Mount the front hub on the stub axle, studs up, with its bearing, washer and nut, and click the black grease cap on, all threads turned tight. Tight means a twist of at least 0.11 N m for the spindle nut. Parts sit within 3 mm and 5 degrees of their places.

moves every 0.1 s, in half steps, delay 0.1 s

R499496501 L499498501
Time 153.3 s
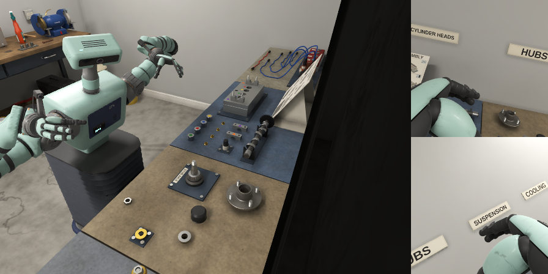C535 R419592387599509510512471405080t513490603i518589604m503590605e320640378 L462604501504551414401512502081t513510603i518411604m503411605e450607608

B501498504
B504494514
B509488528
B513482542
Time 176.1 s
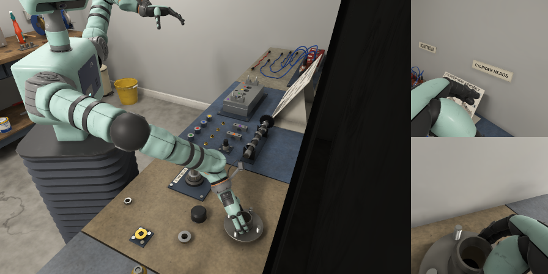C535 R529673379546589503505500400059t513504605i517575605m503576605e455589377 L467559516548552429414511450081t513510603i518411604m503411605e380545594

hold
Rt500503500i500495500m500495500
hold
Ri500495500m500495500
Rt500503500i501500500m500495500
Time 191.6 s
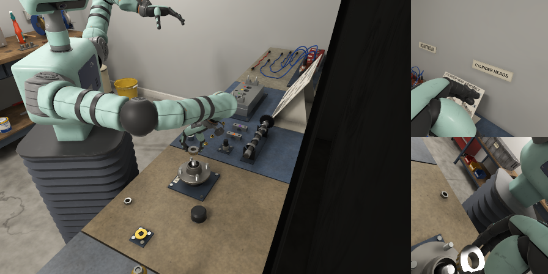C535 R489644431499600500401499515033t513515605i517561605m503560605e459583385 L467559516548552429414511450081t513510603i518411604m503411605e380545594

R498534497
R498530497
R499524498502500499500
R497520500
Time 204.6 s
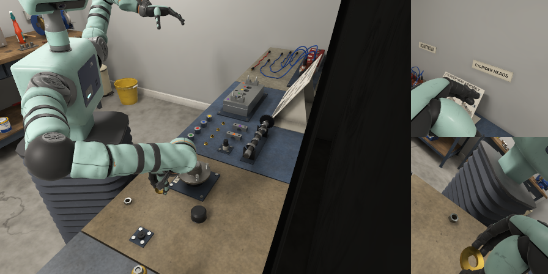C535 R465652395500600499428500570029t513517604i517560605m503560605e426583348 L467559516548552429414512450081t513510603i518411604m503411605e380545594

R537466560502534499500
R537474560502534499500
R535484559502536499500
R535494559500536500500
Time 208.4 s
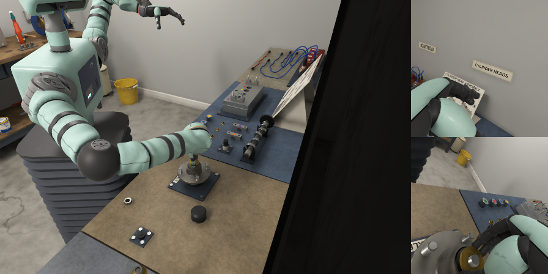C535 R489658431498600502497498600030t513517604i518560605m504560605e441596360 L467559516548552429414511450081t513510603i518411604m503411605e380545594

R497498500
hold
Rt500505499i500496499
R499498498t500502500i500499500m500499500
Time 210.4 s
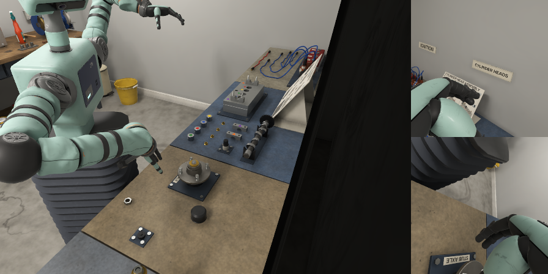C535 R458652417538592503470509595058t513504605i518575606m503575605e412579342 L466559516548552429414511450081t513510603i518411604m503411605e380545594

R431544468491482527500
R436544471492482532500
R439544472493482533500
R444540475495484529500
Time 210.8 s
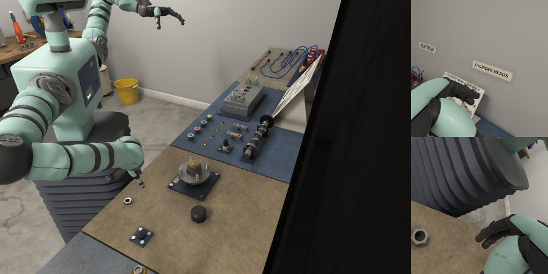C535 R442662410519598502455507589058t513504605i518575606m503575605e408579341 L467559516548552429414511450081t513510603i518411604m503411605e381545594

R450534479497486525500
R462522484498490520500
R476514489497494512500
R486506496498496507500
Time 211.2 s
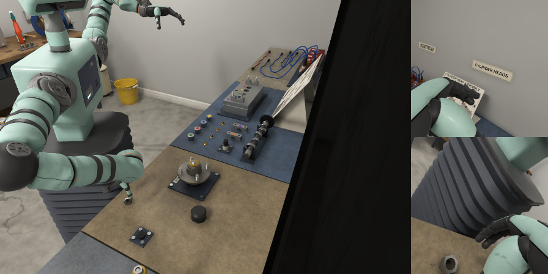C535 R432669406502600501446500584058t513504605i518575606m503575605e409583341 L467559516548552429414511450081t513510603i518411604m503411605e381545594

hold
hold
hold
hold
R500512500t500503500i500498500m500497500
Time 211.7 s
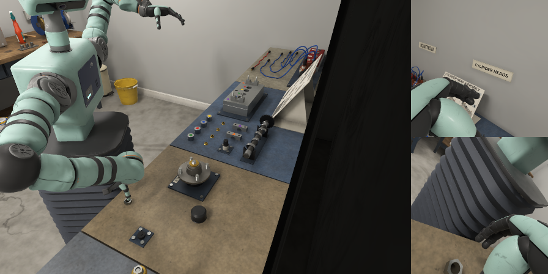C535 R431670405500600500445500583058t513504605i518575606m503575605e410584341 L467559516548552429414511450081t513510603i518411604m503411605e381545594

R500528500t500509500i500493500m500492500
R497536500t500503500i500497500m500495500
R497536500t500505500i500498500m500499500
R498528501t500501500i500498500m500498500e511518504
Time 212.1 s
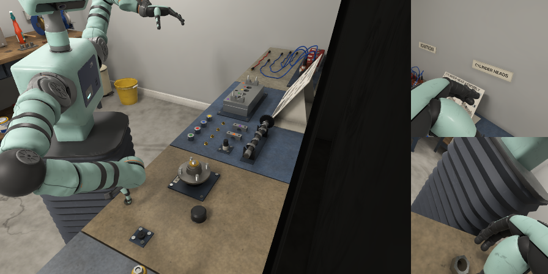C535 R431675405500600500445500583047t513510605i518570606m503569605e411588341 L467559516548552429414511450081t513510603i518411604m503411605e381545594

R498520501t500504500i500495500m500495500e511510504
R498508501t500504500
R497500500t499500500i500498500m500499500
Rt500504500i500497500m500499500
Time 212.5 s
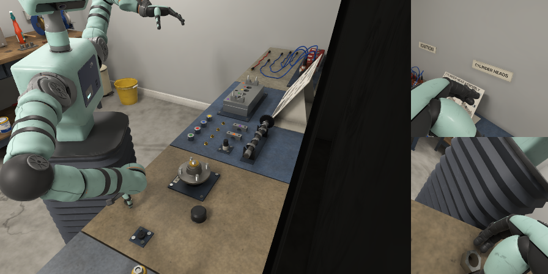C535 R431680405500600500445500583041t513512605i518567606m504566605e413591342 L467559516548552429414511450081t513510603i518411604m503411605e381545594

Rt500501500m500498500
Rt500503500m500499500
Ri500497500m500498500
Rt500505500i500494500m500495500
Ri500494500
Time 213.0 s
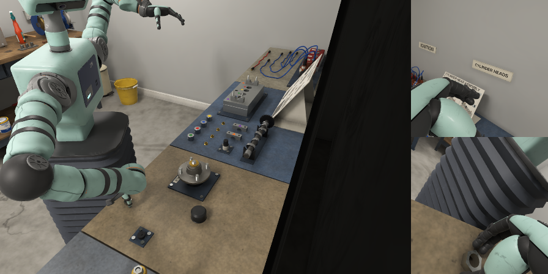C535 R431681405500600500445500583035t513515605i518563606m504564605e413591342 L467559516548552429414511450081t513510603i518411604m503411605e381545594

Rt500505500i500494500m500495500
Rt500505500i500494500m500495500
Rt500505500i500494500m500495500
Rt500502500i500498500m500495500
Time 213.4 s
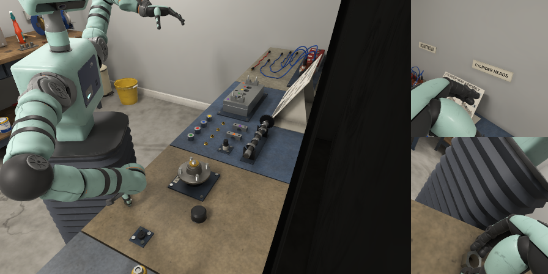C535 R431681405500600500445500583023t513521605i518556606m504557605e413591342 L467559516548552429414511450081t513510603i518411604m503411605e381545594

Rt500500499m500495500
Rm500495500
Rt500506499i500494499m500500499
Rt501514497i499491497m500499498
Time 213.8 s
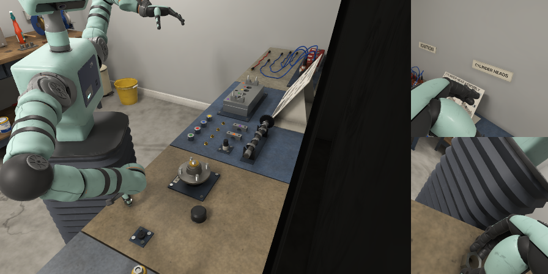C535 R431681405500600500445500583021t513519604i518555606m504552606e413591342 L467559516548552429414511450081t513510603i518411604m503411605e381545594

R498494501t501515497i499491497
R498480501m500496499
R500464500t501511497
R505448503500498500500
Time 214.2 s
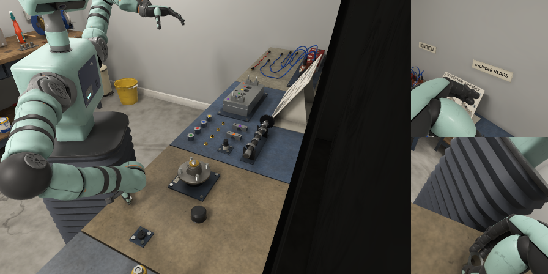C535 R431678405500600500445500584017t513523604i518552605m503554605e412590342 L467559516548552429414511450081t513510603i518411604m503411605e381545594

R515440509500496500500
R535440518500490500500t501512497m500495498
R557440526500484500500t501513497i500492498
R572440532500480500500t501515496i500491497m501494498
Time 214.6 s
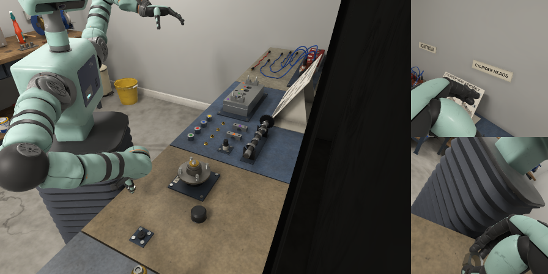C535 R437665408500600500440500580017t513523604i518552605m503554605e413585342 L466559516548552429414512450081t513510603i518411604m503411605e380545594

R576440534500480500500i499490497
R577440536500480500500t501515495
R576440537500478500500i499491497m500493497
R577444536500478500500
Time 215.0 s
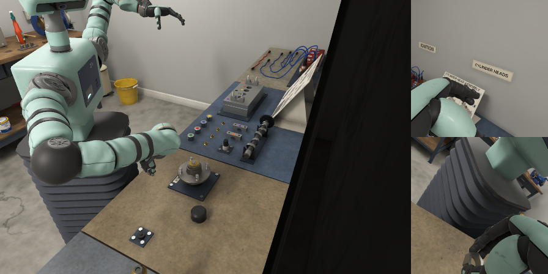C535 R454653415500600500428500570016t513524604i518551605m504554605e427587348 L467559516548552429414511450081t513510603i518411604m503411605e381545594

R581454538499478498500
R586470541499476498500
R588484540500476500500
R583494536500478497500
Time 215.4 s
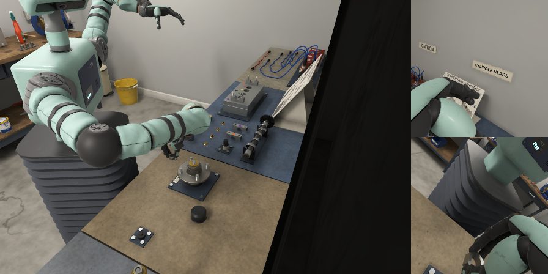C535 R473644424499600500417499555016t513524604i518551605m503554605e443587361 L467559516548552429414512450081t513510603i518411604m503411605e380545594

R569500532500480497500
R552502523500486497500
R531500513499490498500
R514500504
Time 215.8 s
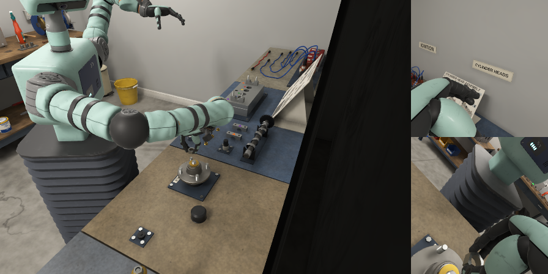C535 R488644431499600500410499544016t513524604i518551605m503554605e455586376 L467559517548552429414511450081t513510603i518411604m503411605e380545594

hold
R499498498500500497500
hold
R497502500
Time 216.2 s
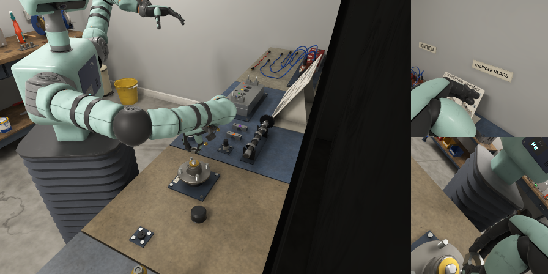C535 R489644431500600500410500543016t513524604i518551605m503554605e457586379 L467559516548552429414511450081t513510603i518411604m503411605e380545595

R498518497
R496532495
R496534495
R498530494
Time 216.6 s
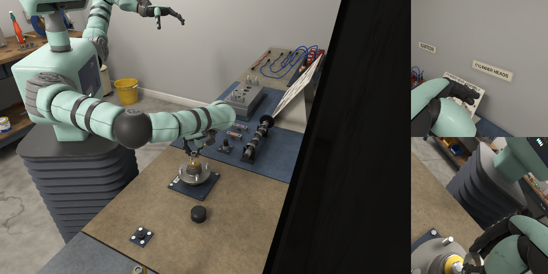C535 R489650431500600500410500543016t513524604i518551605m503554605e457588379 L467559516548552429414511450081t513510603i518411604m503411605e380545594

R499518496
R496510498
R496508498
R497506500
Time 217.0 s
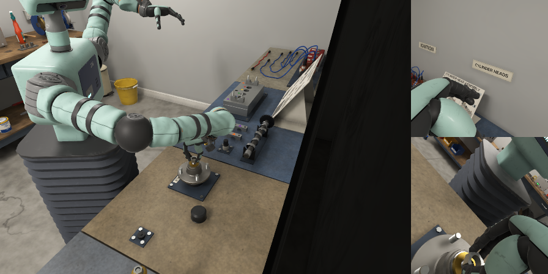C535 R489654430500600500410500543016t513524604i518551605m503554605e456591379 L467559516548552429414511450081t513510603i518411604m503411605e380545594

hold
R499500498
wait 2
R497500500500524500500t501518494i499489496m501491496
R497500500500548500500t501519494i499488496
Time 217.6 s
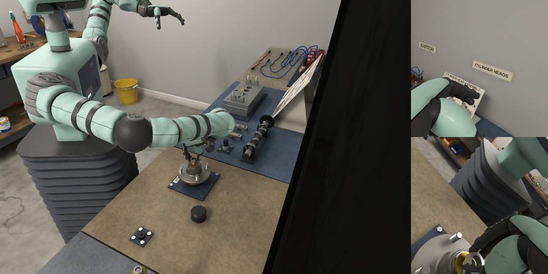C535 R488655430500600500410500543015t513524604i518551605m503554605e456592379 L467559516548552429414511450081t513510603i518411604m503411605e380545594

R497500500502568499500
R496500501502584499500
R498500501500590500500
R498500501500590500500
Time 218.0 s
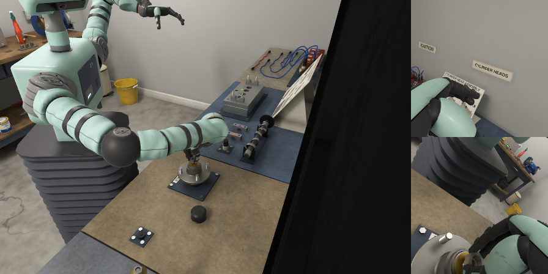C535 R488655430501600500440501580015t512524604i518550605m503554604e449596369 L466559516548552429414511450081t513510603i518411604m503411605e380545594

R498500501502590499500
R500500503503586500500e455498457
R500500500503570500500
R500500500502552499500
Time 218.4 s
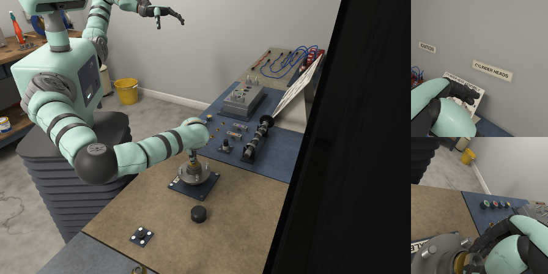C535 R488655431500600499502501600015t512524604i518550605m503554604e439598358 L466559517548552429414511450081t513510603i518411604m503411605e380545594

R500500500502528499500
hold
R500500497500502500500
hold
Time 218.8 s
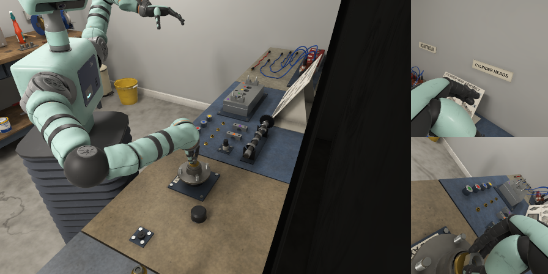C535 R488655431501600500526499597015t512524604i518550605m503554604e436597355 L466559516548552429414511450081t513510603i518411604m503411605e381545594

hold
R492498506500492500500t502515496i499492497m500493498
R487498518500482500500t501505499i500497499m500497499
R489498534500478500500t501500500i500502501m500501500
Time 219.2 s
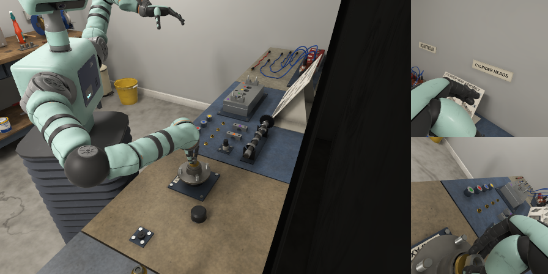C535 R487655432501600500522500598014t512523604i518547604m503554604e436597356 L467559516548552429414511450081t513510603i518411604m503411605e381545594

R497496544500476500500t500500499i501506501m500502500
R511496542500476500500t497499500i500506501m500505501
R521496532500476500500t497499499i500504500m500504500
R527496509500476500500t496495499i500508500m500506500
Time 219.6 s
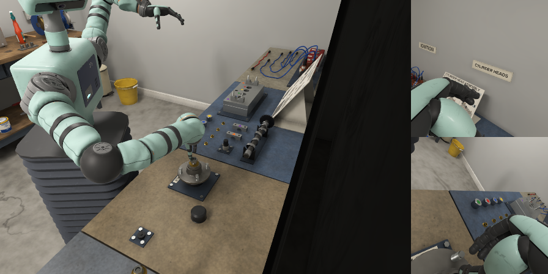C535 R488655440500600500504500600019t515522604i518552605m503556605e442599361 L466559516548552429414512450081t513510603i518411604m503411605e380545594

R524498486500478500500t498493500i500510500m500506500
R512498470500478500500t500495500
R498498466500478500500t500494501m500502501
R482498468500478500500t501493501i500502500
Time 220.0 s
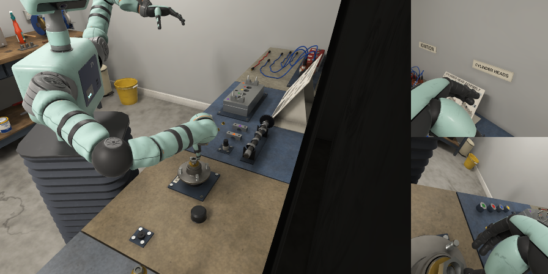C535 R492655437500600500487500599029t511520603i518561605m503562605e446599365 L467559517548552429414511450081t513510603i518411604m503411605e380545594

R470498475500478500500t503494501
R462498487500478500500
R460498498500476500500t505499501
R468498515500476500500t505502501
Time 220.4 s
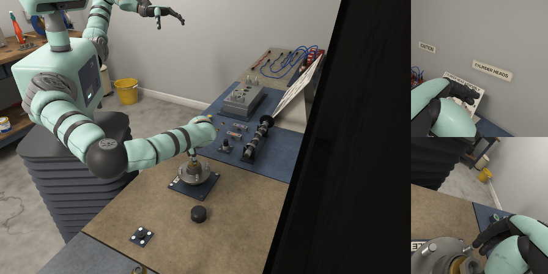C535 R486655433500600500470500595039t511511604i518562605m503562605e444598363 L467559516548552429414511450081t513510603i518411604m503411605e380545594

R478496527500478500500t503504500
R493498533500478500500t500504500
R507498531500478500500t497505499
R521498517500478500500t494503499
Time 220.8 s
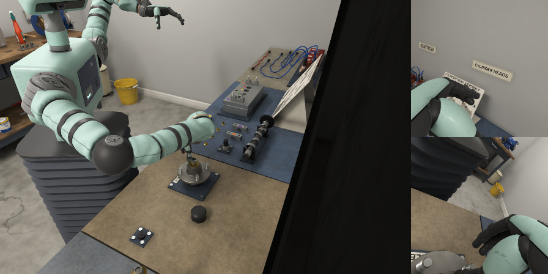C535 R483655439500600501454500589034t518515605i518562605m503562605e447598366 L466559516548552429414512450081t513510603i518411604m503411605e380545594

R530498499500478500500t493501499
R529498482499478498500t493497500
R522500470499478498500t495494501
R504500463500478500500t498492501
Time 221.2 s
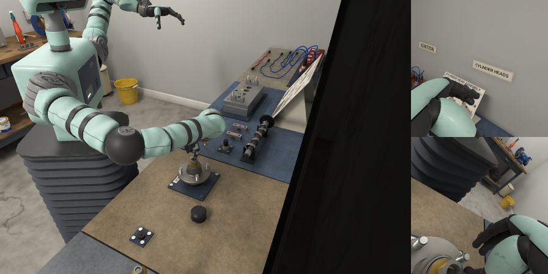C535 R488655438500600500439500579028t510522603i518563605m503562605e452597373 L467559517548552429414511450081t513510603i518411604m503411605e380545594

R486498463500476500500t501493501
R472496471499476498500t503496501
R466498483499478498500t505499501
R466498499500478500500t506502500
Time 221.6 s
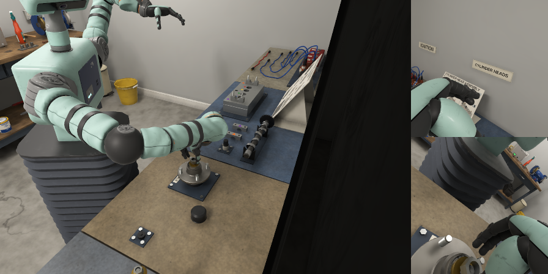C535 R486656431501600500426501567039t508511605i518563605m503562605e452594372 L467559516548552429414511450081t513510603i518411604m503411605e380545595

R467496513498478501500t505505500
R477496526498478501500t503507500
R491498533500478500500t500508499
R507498528500478500500t496507499
